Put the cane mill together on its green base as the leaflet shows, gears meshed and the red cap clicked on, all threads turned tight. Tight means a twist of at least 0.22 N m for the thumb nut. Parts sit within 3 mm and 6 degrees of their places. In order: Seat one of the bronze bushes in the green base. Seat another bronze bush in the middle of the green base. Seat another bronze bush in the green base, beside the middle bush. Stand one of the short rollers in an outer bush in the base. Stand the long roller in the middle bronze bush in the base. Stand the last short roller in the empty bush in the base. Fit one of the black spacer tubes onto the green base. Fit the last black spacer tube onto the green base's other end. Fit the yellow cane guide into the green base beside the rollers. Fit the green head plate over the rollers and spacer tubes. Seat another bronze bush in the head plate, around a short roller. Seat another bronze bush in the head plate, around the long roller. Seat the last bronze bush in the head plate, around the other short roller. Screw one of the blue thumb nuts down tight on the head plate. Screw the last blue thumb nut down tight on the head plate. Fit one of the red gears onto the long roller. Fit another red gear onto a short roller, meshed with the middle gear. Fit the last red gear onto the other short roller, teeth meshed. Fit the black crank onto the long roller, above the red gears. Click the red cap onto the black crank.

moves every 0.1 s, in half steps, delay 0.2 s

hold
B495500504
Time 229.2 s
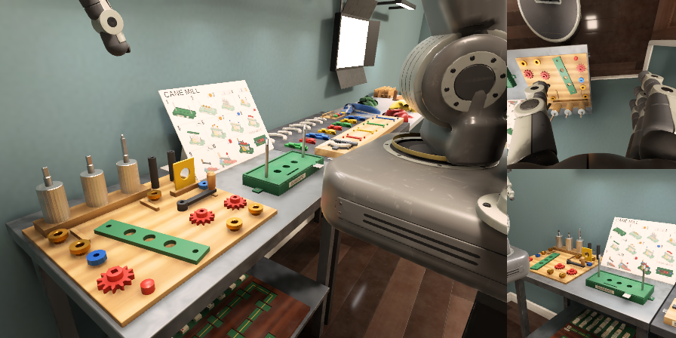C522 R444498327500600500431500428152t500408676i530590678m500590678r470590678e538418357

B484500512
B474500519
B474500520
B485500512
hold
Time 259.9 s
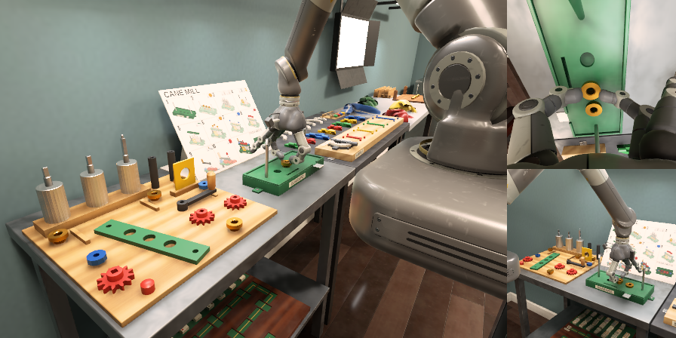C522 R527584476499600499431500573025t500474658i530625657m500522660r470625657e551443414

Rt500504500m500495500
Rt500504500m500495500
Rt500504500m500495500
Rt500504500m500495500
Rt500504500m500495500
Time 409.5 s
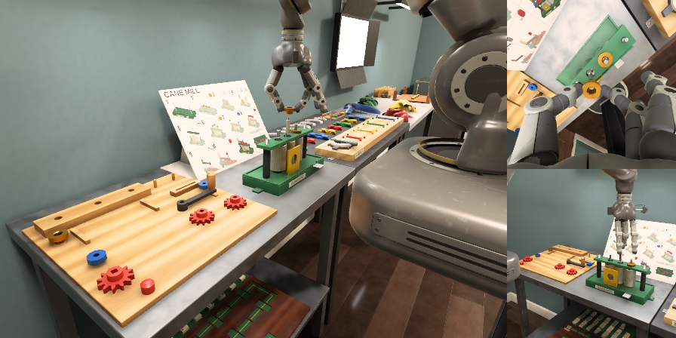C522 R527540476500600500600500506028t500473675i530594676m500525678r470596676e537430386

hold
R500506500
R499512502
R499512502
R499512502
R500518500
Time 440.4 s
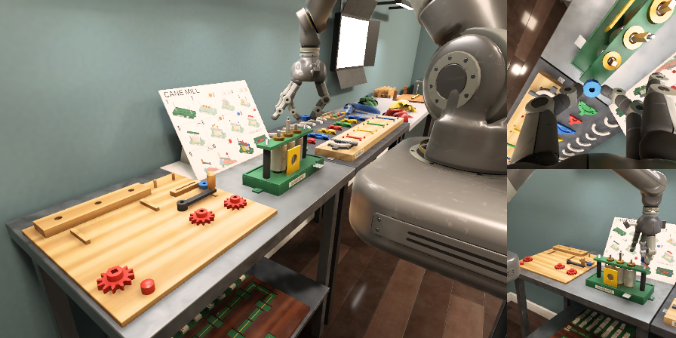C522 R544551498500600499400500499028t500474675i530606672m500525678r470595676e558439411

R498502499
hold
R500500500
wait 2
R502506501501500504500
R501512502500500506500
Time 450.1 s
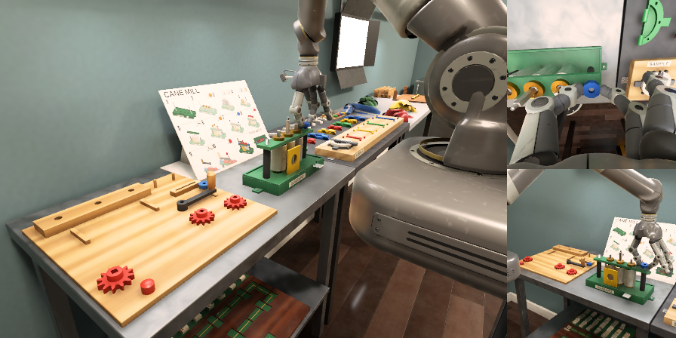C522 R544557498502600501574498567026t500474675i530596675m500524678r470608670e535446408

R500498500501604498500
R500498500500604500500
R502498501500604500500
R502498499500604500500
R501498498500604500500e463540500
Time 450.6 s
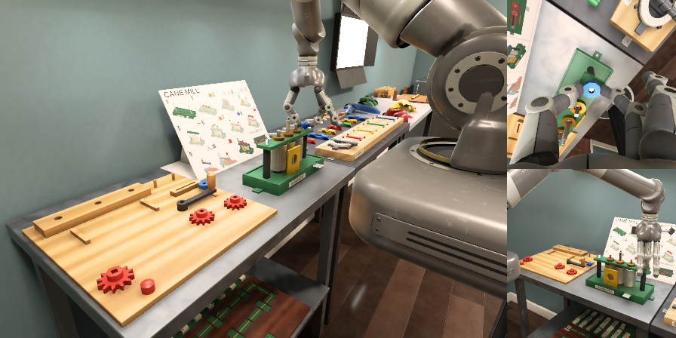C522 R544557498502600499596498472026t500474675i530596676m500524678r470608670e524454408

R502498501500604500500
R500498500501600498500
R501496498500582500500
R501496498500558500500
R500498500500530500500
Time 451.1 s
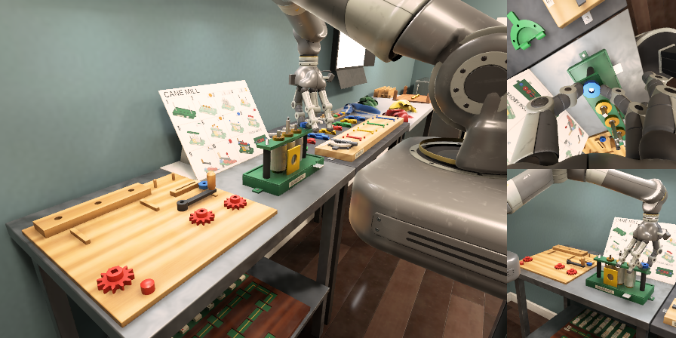C522 R544557498501600498531498405026t500474675i530596676m500524678r470608670e515465408

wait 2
R500496500500500500500
hold
R501498498500498500500t500509497m500485495
R501498498500496500500t500501500m500499500
R500498500500484500500t500499500m500501500
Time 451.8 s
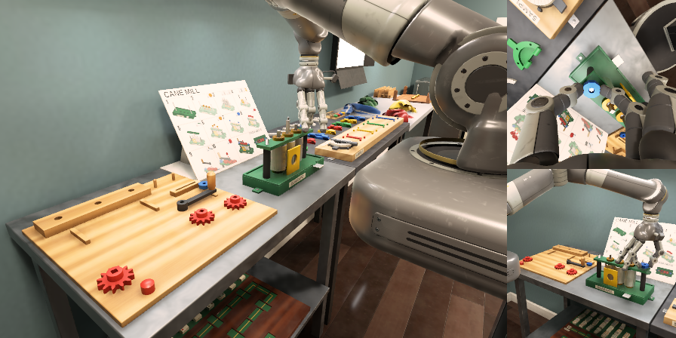C522 R544557498500600498512498401026t500474675i530596676m500524678r470608670e513468409

R500500500500466500500t500498500m500503500
R501500498500440500500t500497500m500503500
R501500498500414500500
R501500498500400500500
R500500500500394500500t500499499
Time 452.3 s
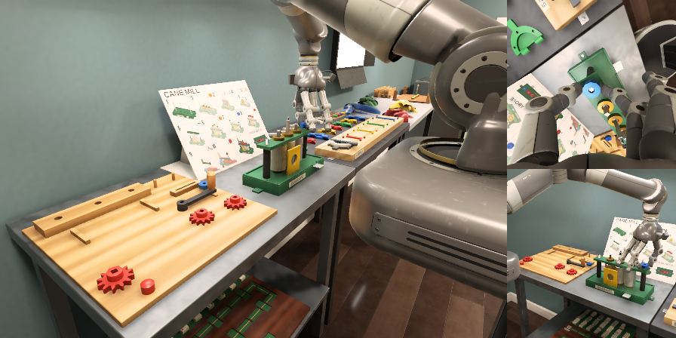C522 R544557498501600498539498408032t500471676i530596676m500527678r470608670e515465408

R500498500500394500500i500510495r500505496
R500498500500394500500t500499500i500516491r500509494
R500500500500396500500i500517490r500510493
R500500500500396500500i500515490m500501500r500511492
R500498500500396500500i500512491r500508493e534474499
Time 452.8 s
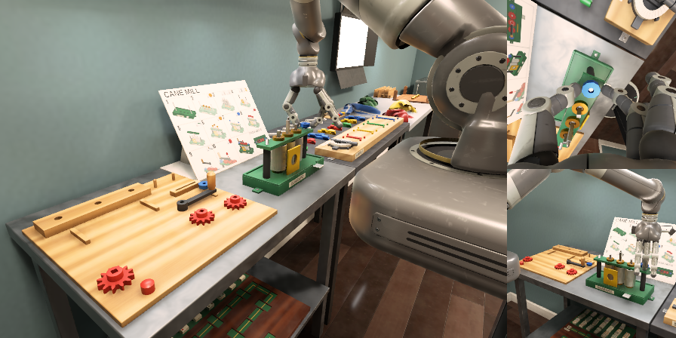C522 R544557498502600499599497483035t500469675i530604672m500528678r470611668e525454408

R501498498500396500500i500510492
R501500498500396500500r500504496
R500500500500394500500i500504497
R500500500500394500500
R500498500498396499500i500501499
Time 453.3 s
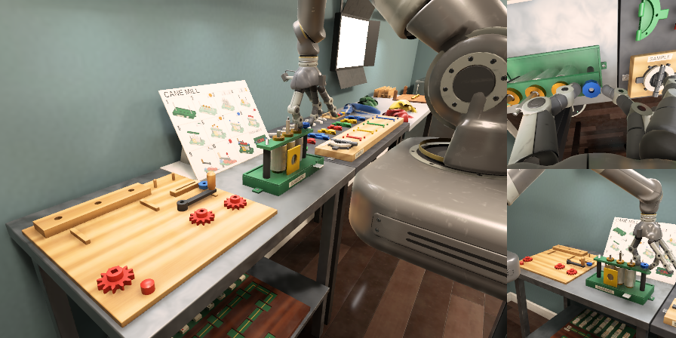C522 R544557498502600502566497575037t500469676i530622659m500529678r470623658e535446408

R501498498498396499500
R500500500499396502500
R500500500499396502500
R502500501500396500500
R502500501500394500500
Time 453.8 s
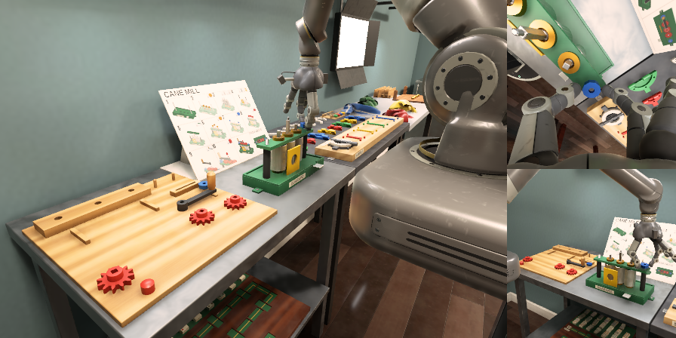C522 R544557498500600502471498596037t500469676i530624657m500529678r470624657e547441410

R500500500500394500500
R500500500500396500500
R500500500500396500500
R500498500500408500500
R500498500500430500500
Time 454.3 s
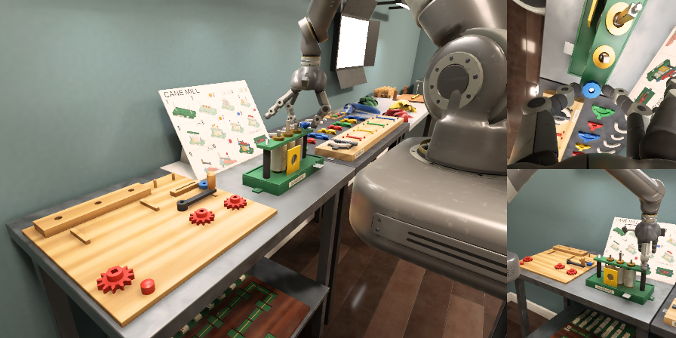C522 R544557498498600501403498525037t500469676i530625657m500529678r470624657e557440412

R500500500498456499500
R500502500498482501500
Re494500500
hold
hold
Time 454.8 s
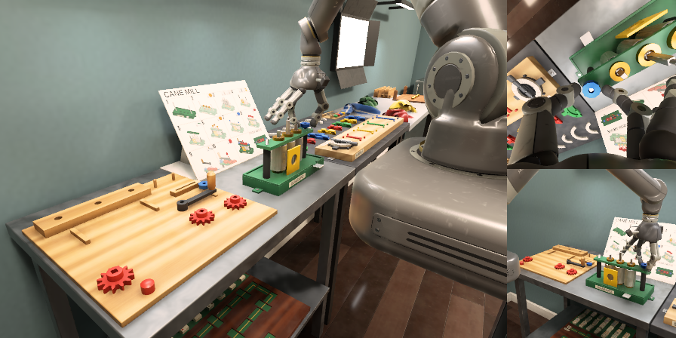C522 R544557498498600499405497468037t500469676i530625657m500529678r470624657e562441414

R500500500
R500498500500502500500t500505500m500494500
R500498500500504500500
R500500500501506498500t500505500
R500500500501510498500t500501500m500498499
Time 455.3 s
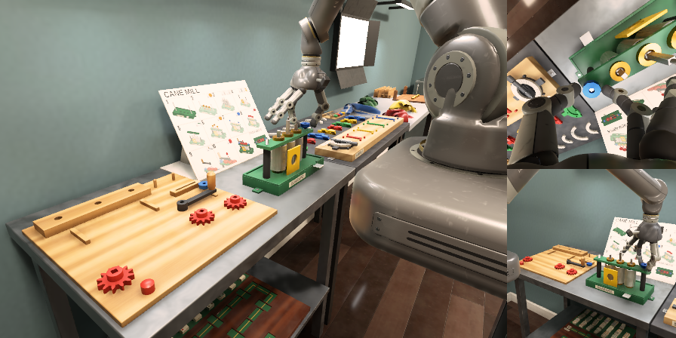C522 R544557498497600499405497469035t500470676i530625657m500528678r470624657e561440414

R500500500500522500500t500506498i500497503m500487496r500497503
R500500500500538500500t500514495i500493506m500477491r500494505
R500500500500560500500t500519493i500493506m500470488r500493506
R500500500500586500500i500492506m500471488r500492506
R501498498500600500500t500519493i500492506m500471488r500492506
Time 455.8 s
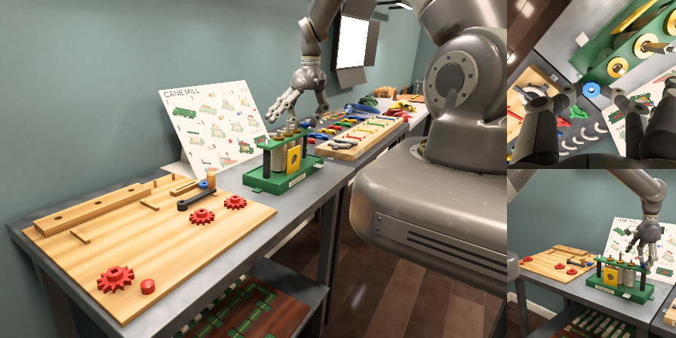C522 R544557498498600499402498483029t500473676i530623658m500525678r470623658e559440413

R501498498500604500500i500492506r500492506
R500498500501604498500i500492505r500492505
R500498500501604498500i500492505r500492505
R501498498500604500500i500492505r500492505
R501498498500604500500i500492505r500492505
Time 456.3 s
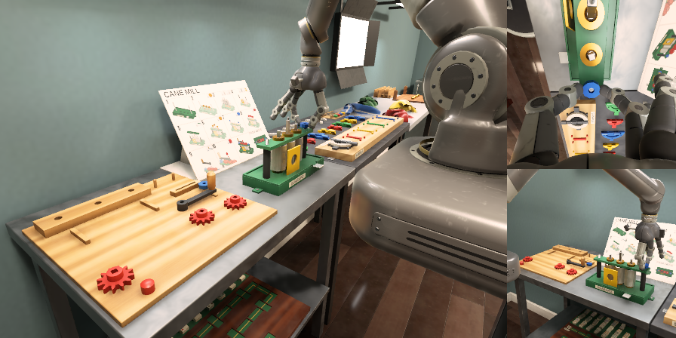C522 R544557498498600501430498572026t500474675i530610668m500524678r470610668e551441411

R500498500501604498500i500492504r500492504
R500498500501604498500
R501498498500604500500r500495502
R501498498500604500500i500496501r500496502
R500498500500604500500e454524493
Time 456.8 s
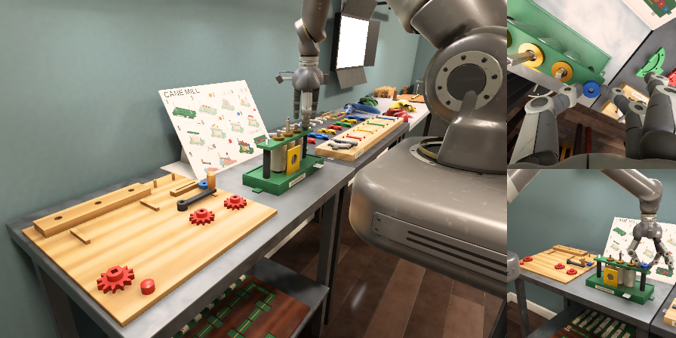C522 R544557498501600502523498597026t500474675i530598675m500524678r470598675e541443409

R500498500500604500500
R501498498501604498500
R501498498501604498500
R500498500500604500500
R502498501500604500500
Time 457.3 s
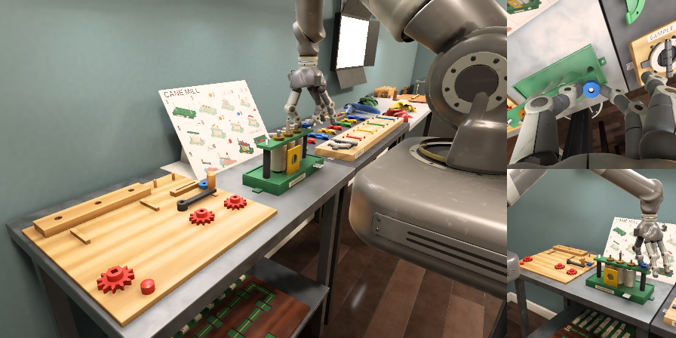C522 R544557498503600500595497532026t500474675i530594676m500523678r470594676e529450408

R500498500500604500500
R501498498500604500500
R501498498500604500500
R500498500501604498500
R500496500501592498500
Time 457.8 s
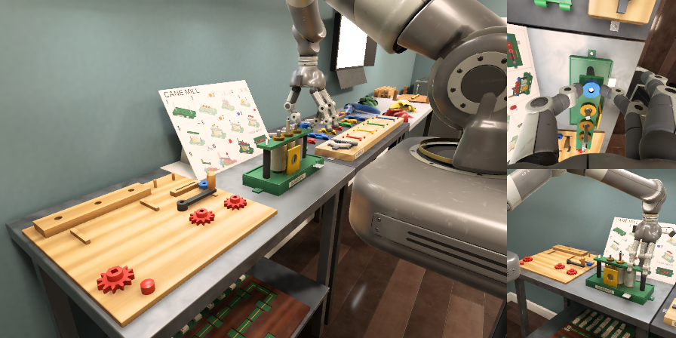C522 R544558498502600498577497437026t500474675i530594676m500523678r470594677e519459408

R500496500500570500500
R502498501500544500500
R500496500500518500500
hold
hold
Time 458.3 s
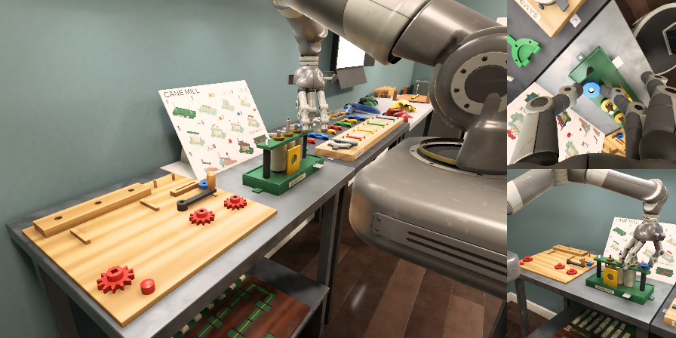C522 R544558498500600497513497401026t500474675i530594676m500524678r470594677e513468409

R500498500500496500500t500514495m500478491
R500500500500492500500t500505499m500492498
R500500500500474500500t500499500m500501500
R501500498500454500500t500498500m500502500
R501500498500426500500t500497500m500503500e517474499
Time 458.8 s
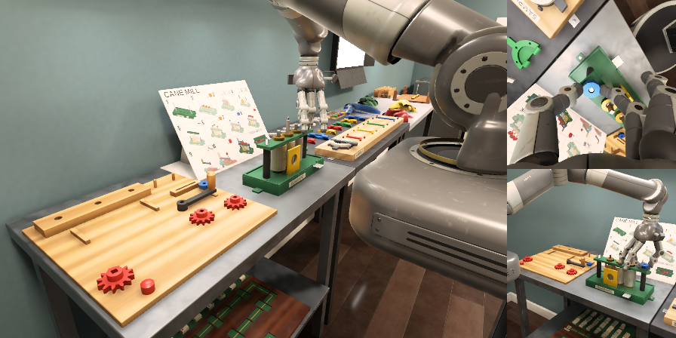C522 R544558498500600497514497401027t500474675i530594676m500524678r470594677e513467409

R501502498500404500500t500497500
R500500500499396502500i500504498m500503500r500504498
R500498500499396502500t500498500
R500498500500396500500t500499500i500513494r500514492
R499500498500394500500i500515492r500517490
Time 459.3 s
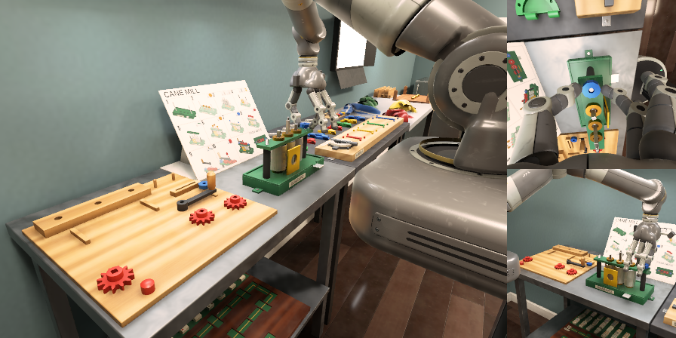C522 R544558498502600498578497437035t500470676i530595676m500528678r470595676e519459409

R499500498500394500500i500519488r500516490
R502498501500396500500i500517488r500513491
R500498500500396500500i500513491r500511492
R500500500499394502500i500507494r500509493
R501500498499396502500i500503497r500506495e537478502
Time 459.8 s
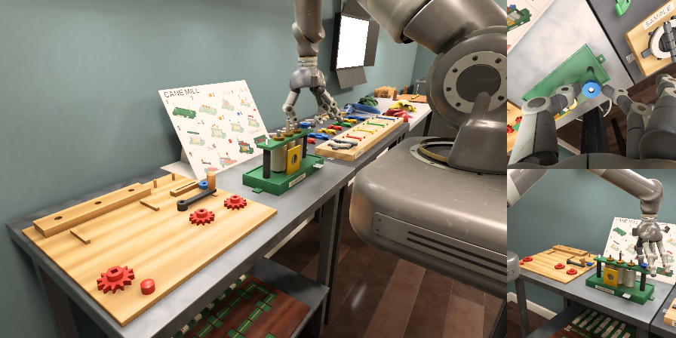C522 R544558498503600500594497533037t500469676i530616663m500529678r470615664e530450408

R502500501500396500500
R500500500500396500500i500502499
R500498500500394500500
R501498498500394500500
R500500500499396502500
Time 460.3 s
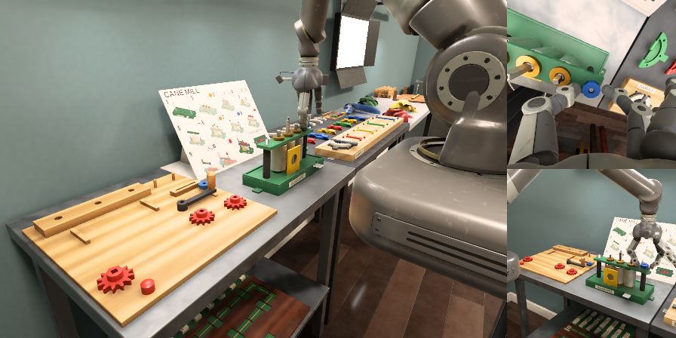C522 R544558498501600502521498598037t500469676i530624657m500529678r470624657e541443409

R500500500499396502500
R502500501500396500500
R501500498500396500500
R500500500500396500500
R501500502500394500500
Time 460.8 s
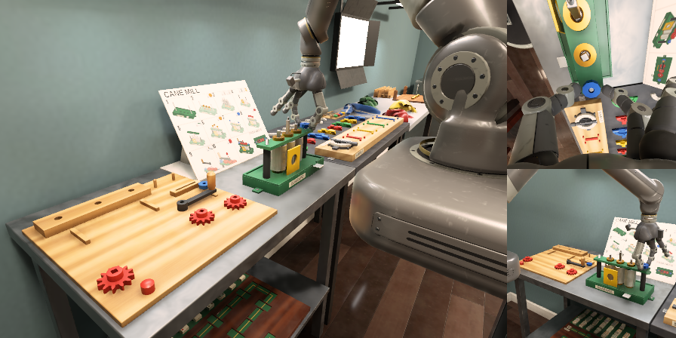C522 R544558498498600502428498569037t500469676i530625657m500529678r470624657e552440411

R500500500500398500500
R500498500500418500500
R500498500500444500500
R500500500498470499500
hold
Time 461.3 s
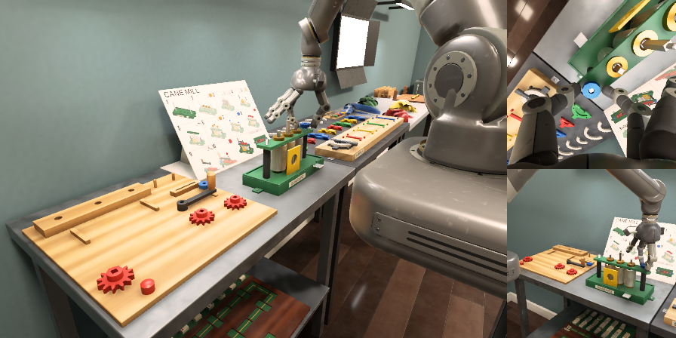C522 R544558498498600500402498482037t500469676i530625657m500529678r470624657e561440413

hold
hold
hold
R500500500500504500500t500505500m500495500
R500500500500506500500
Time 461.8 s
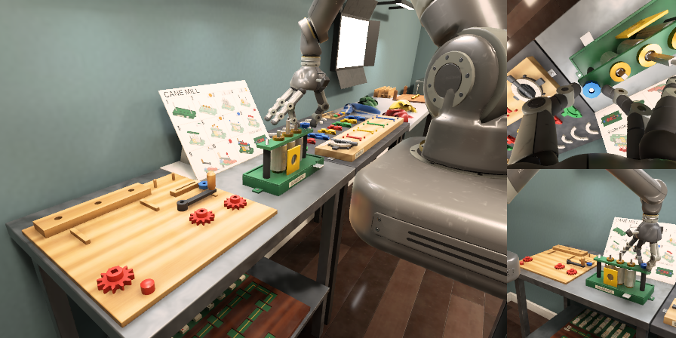C522 R544558498498600499405498469037t500469676i530625657m500529678r470624657e562441414

R500500500500508500500m500495500
R500500500500514500500t500501500m500498499
R500500500502530501500t500507498i500498502m500488496r500497503
R500500500502548501500t500514495i500495505m500477491r500493506
R501498498500572500500t500519493i500492507m500471488r500493506e471500492
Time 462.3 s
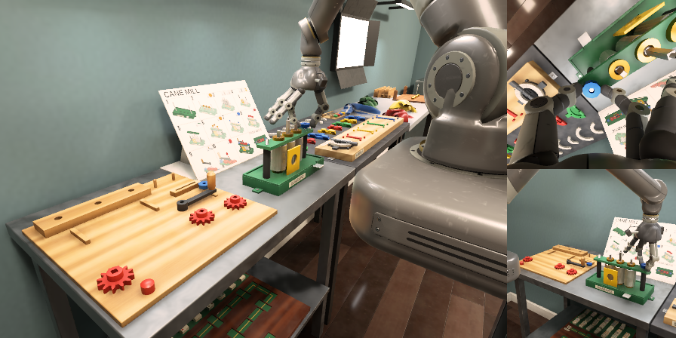C522 R544558498498600499402498479031t500472676i530625657m500526678r470624657e562441414

R500498500500594500500i500492507r500492506
R500498500500604500500i500492506m500471488r500492506
R501498498500604500500i500492506r500492506
R500498500500604500500i500493505r500492505
R500498500500604500500i500493505r500492505
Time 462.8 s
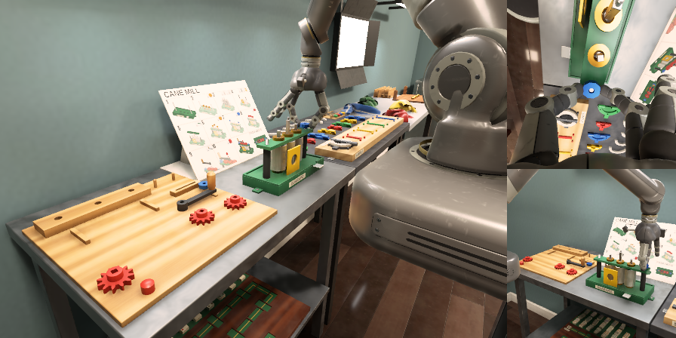C522 R544558498498600501417497556026t500474675i530614666m500524677r470614666e554440412

R501498498501604498500i500496503r500492505
R501498498501604498500m500472489r500492505
R500498500500604500500i500500499r500493504
R500498500500604500500
R500498500500604500500
